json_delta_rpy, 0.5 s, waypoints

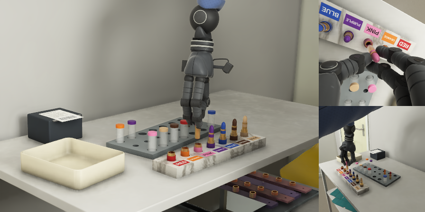R 632 49 112, -3 18 -98, -9 98 18, 0, tips 0 -10 175, 15 16 178, -15 0 174. Camera 67 1276 472, 47 -85 -24, -87 -49 2

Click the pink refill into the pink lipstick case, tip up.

{"arm": {"position": {"x": -2.7, "y": -1.0, "z": -9.0}, "rotation": {"roll": 0.0, "pitch": 0.4, "yaw": 0.1}, "thumb": {"thumb_x": 0.0, "thumb_y": 20.2, "thumb_z": -10.2}, "index": {"index_x": 0.0, "index_y": -24.8, "index_z": -11.0}, "middle": {"middle_x": 0.0, "middle_y": -9.1, "middle_z": -5.0}}}
